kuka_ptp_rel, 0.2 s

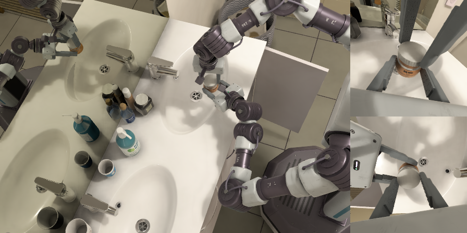R joints 117 -2 -130 74 -58 37 -119, 576 -22 968, -1 -1 -100, 96 28 -1, 53. L joints 45 27 -77 119 21 -64 -136, 576 -22 927, 84 -38 -38, -42 -91 0, 57. Torso joints 693. Camera 236 623 2223, 28 -32 -90, -89 -45 -12

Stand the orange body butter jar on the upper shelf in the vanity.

R: PTP_REL {A1 -0.33, A2 -0.06, A3 -0.05, A4 -0.07, A5 0.14, A6 -0.25, A7 0.07}
R: GRIP(39.0)
L: PTP_REL {A1 0.00, A2 0.00, A3 0.02, A4 -0.02, A5 -0.05, A6 0.01, A7 0.04}
L: GRIP(42.5)
